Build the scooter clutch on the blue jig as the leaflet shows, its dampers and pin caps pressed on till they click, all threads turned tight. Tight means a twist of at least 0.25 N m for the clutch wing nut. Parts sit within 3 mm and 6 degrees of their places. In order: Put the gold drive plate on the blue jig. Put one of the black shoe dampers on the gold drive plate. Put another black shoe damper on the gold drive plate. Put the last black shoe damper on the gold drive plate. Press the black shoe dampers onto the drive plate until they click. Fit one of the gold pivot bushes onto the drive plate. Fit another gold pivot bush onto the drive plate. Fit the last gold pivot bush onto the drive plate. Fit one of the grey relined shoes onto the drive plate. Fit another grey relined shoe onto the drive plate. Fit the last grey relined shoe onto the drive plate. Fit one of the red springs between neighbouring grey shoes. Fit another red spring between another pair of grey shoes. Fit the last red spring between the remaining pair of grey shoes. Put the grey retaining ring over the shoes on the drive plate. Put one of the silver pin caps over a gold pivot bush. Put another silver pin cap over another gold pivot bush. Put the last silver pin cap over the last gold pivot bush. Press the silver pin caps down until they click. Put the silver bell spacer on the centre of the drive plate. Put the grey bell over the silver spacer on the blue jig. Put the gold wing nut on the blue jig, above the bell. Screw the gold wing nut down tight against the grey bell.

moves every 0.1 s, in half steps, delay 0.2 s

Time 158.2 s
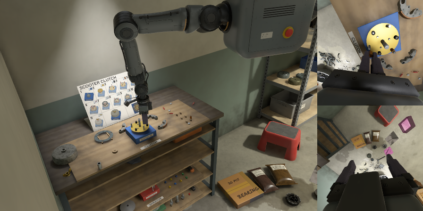C530 R704635662500600500598500521094e726526602 L467693539500600500495500600011e462553511

hold
hold
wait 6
L500504500
L500508500
L500510500
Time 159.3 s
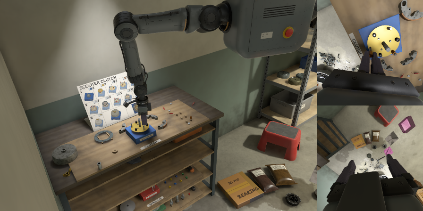C530 R703635662500600500598500521094e726526602 L466694538500600500495500600011e462554511

L500510500
L500510500
L500512500
L500512500
L500510500
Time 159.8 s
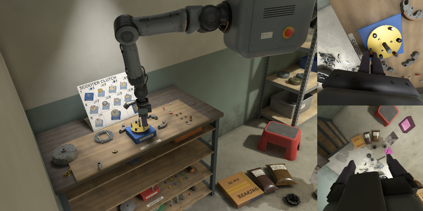C530 R703635662500600500598500521094e726526602 L466697538500600500495500600011e462557510

L498510500
L500512500
L500512500
L500510500
L500510500
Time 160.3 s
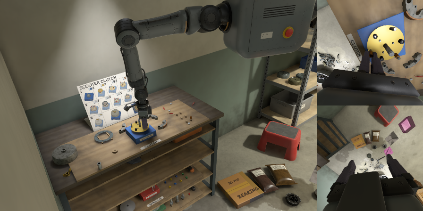C530 R704635662500600500598500521094e726526602 L466700538500600500495500600011e462561509

L500512500
L500512500
L500508500
hold
L500500500
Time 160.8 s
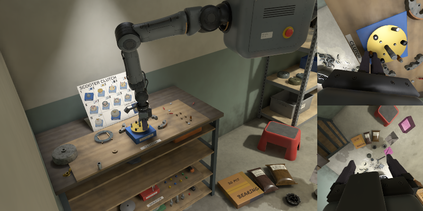C530 R704635662500600500598500521094e726526602 L466703538500600500495500600011e463564508

hold
hold
hold
hold
hold
L500500500500500500510
L500500500500500500509
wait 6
L500480500
L506462502
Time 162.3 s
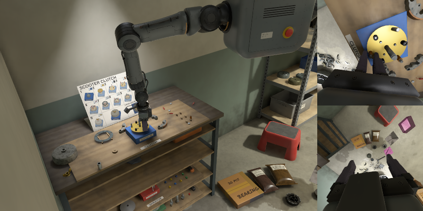C530 R704635662500600500598500521094e726526602 L466703538500600500495500600020e463564508

L527456518500496500500
L558464536500490500506
L585488553500482500500
L598512562500478500500
L604522565500478500500
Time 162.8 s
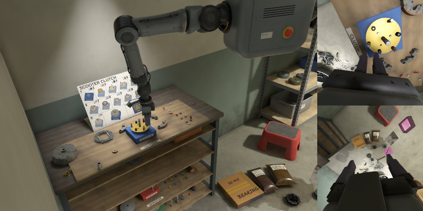C530 R703635662500600500598500521094e726526602 L475694544500600500489500599020e462560509

L604524565500478500500
L602524565500478500500
L602524565500478500500
L602524567500478500500
L602524565498478500500
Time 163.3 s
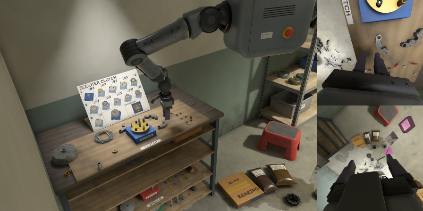C530 R703635662500600500598500521094e726526602 L503700561500600500468500595026e470590510

L600524564500478500500
L594524560500478500500
L579524547500482500500
L558520538500488500500
L535518522
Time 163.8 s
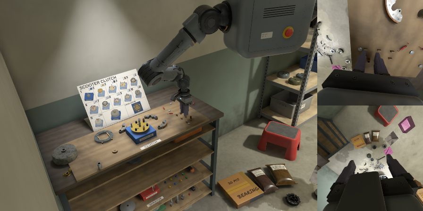C530 R704635662500600500598500521094e726526602 L530706579500600500449500586026e487616522

L519516511
L510510505
hold
hold
hold
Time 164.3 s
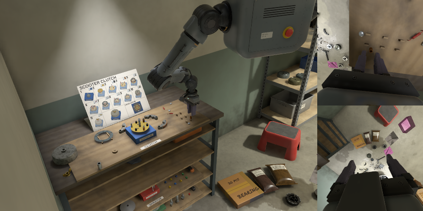C530 R704635662500600500598500521094e726526602 L537710583500600500446500584026e492620526

hold
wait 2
L498516500
L498532500
L500534498
L502528500
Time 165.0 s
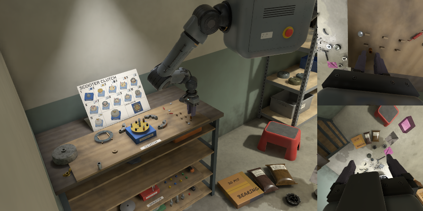C530 R703635662500600500598500521094e726526602 L537714583500600500446500584026e493621526

L500516502
hold
hold
L500500498500500500474
hold
hold
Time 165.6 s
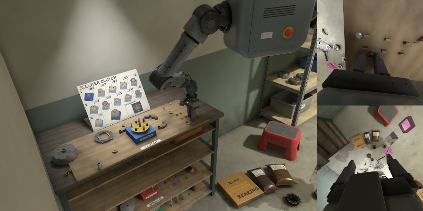C530 R703635662500600500598500521094e726526602 L537718583500600500446500584026e493621526

hold
hold
hold
hold
hold
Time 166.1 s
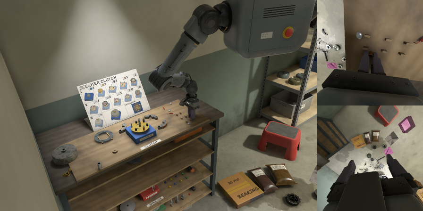C530 R704635662500600500598500521094e726526602 L537718583500600500446500584011e493621526

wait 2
L500482500
L494464498
L463460488
L432464474
L408464464
